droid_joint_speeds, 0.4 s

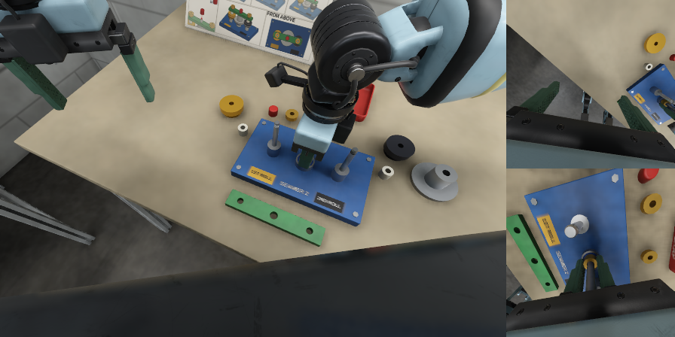R joints 129 39 -97 122 -86 85 25, 421 -138 50, 0 -1 -100, 85 -53 0, 23. L joints 140 39 -88 108 -72 98 -110, 469 164 186, 0 0 -100, 0 -100 0, 110. Torso joints 340. Camera 202 -9 403, 50 -6 -86, -13 -99 0

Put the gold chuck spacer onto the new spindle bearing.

[0.00, 0.00, 0.00, 0.00, 0.00, 0.00, 0.00, 0.66, 0.00, 0.00, 0.00, 0.00, 0.00, 0.00, 0.00, 0.00, 0.000]
